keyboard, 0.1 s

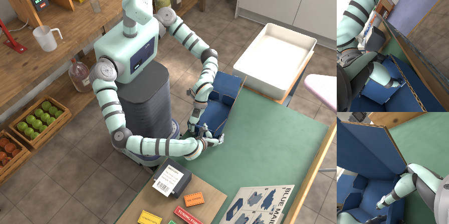R 139 1098 663, 16 30 94, 80 52 -30, 81, tips 13 -11 103, 18 89 104, 4 90 105. L 61 1139 707, 13 99 -6, 46 -1 89, 36, tips 13 -16 104, 18 -64 105, 4 -65 105. Base. Camera 1175, -5 82 57, 100 6 0

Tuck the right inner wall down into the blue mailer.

L> a1 f2 s1 x7 thumb 0 -1 -1 index 0 1 0 middle 0 2 0
